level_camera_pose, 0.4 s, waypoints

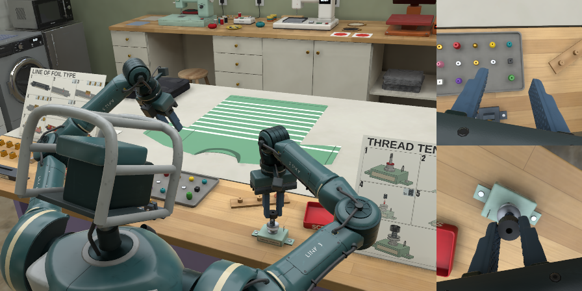R 105 677 997, -2 100 -1, -97 -2 -23, 23. L -167 506 1221, 32 88 36, 75 0 -66, 50. Base. Camera 764, -2 43 90, 100 6 0
R526669499498600499403498477023 L458627555532588536575500434050 B500500500

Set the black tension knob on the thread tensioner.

R526670499498600499403498477000 L458626555
